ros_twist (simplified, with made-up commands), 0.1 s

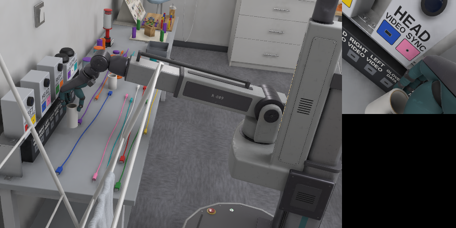R 766 222 124, 0 -1 -100, 97 25 0, 37, tips 15 18 122, 21 70 123, 4 70 123, -12 64 120, -28 66 108. Base. Camera 61 1417 874, 22 -85 -48, -95 -30 10

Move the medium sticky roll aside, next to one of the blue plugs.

twist: {linear: {x: -0.093, y: 0.215, z: 0.000}, angular: {x: 0.00, y: 0.00, z: 0.00}}
gripper: {position: 0.022}
thumb: {thumb_x: 0.000, thumb_y: 0.000, thumb_z: 0.000}
index: {index_x: 0.000, index_y: 0.000, index_z: 0.000}
middle: {middle_x: 0.000, middle_y: 0.000, middle_z: 0.000}
ring: {ring_x: 0.000, ring_y: 0.000, ring_z: 0.000}
little: {little_x: 0.000, little_y: 0.000, little_z: 0.000}
cmd_vel: {linear: {x: 0.000, y: 0.000}, angular: {z: 0.00}}
